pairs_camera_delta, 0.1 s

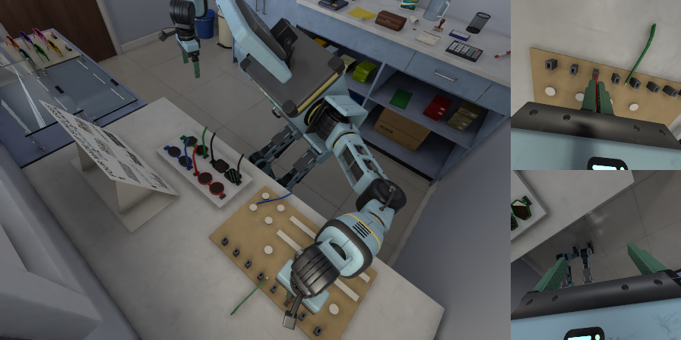R -263 -422 1036, -6 60 80, -52 -70 49, 110. L 95 324 647, -10 63 77, -74 -56 37, 4. Base. Camera 793, 6 -60 -80

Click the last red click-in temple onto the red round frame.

R: position x=+0 y=+0 z=+0 | L: position x=+1 y=-10 z=-11 rotation rx=+0.1 ry=-0.1 rz=+0.1 grip=-4
